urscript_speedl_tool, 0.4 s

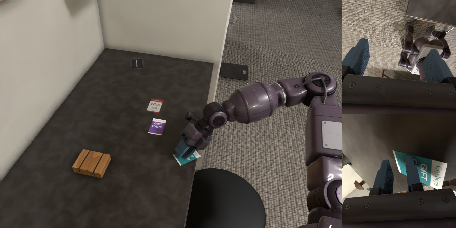R 64 746 616, -59 76 -29, 68 65 34, 24. L -17 667 -169, 0 100 0, 21 0 98, 94. Camera 770, 2 68 74, 100 -3 0

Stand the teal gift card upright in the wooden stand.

speedl(in_tool([0.019, 0.047, -0.038, 0.01, 0.16, 0.18]), a=5) # right
rq_move(185) # right
speedl(in_tool([0.000, 0.000, 0.000, 0.00, 0.00, 0.00]), a=5) # left
rq_move(0) # left
